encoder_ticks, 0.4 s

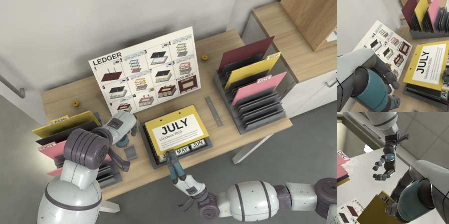R joints 78 33 -87 107 -81 -70 94, 747 41 129, 100 7 4, -6 30 95, 0, tips 23 48 153, 26 69 154, 7 64 152. L joints 99 38 -47 91 74 -84 -1, 833 161 257, 1 0 -100, -73 68 0, 13, tips 21 -42 153, 33 -75 155, 9 -75 155. Torso joints 425. Base. Camera 539 124 1114, 35 -13 -93, -36 -93 -1
2940,2425,1062,3268,1123,1247,3117,0,23,48,153,26,69,154,7,64,152,3179,2484,1518,3082,2885,1098,2038,13,21,-42,153,33,-75,155,9,-75,155,425,0,0,2048

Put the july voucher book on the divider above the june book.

2948,2414,1057,3231,1119,1249,3138,0,27,79,140,29,50,145,7,55,147,3178,2484,1518,3082,2885,1098,2037,12,21,-42,153,34,-75,155,8,-74,155,425,0,0,2048
